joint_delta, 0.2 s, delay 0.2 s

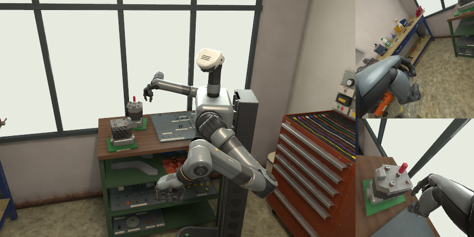R joints -11 68 19 102 44 -75 45, 478 -632 214, -1 -1 -100, 73 -69 0, 12, tips 17 27 124, 25 66 125, 6 44 75, -13 40 67. L joints -48 37 77 138 98 -92 -20, 219 510 284, 0 0 -100, -98 19 0, 10, tips 18 -28 107, 26 -65 109, 6 -44 75, -13 -40 67. Torso joints 727. Camera 154 1247 957, 5 -90 -43, -100 -6 2

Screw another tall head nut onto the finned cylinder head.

R470487532343529607382499t500500500i500500500m500500500r500500500 L500500500500500500500501t500500500i500500500m500500500r500500500
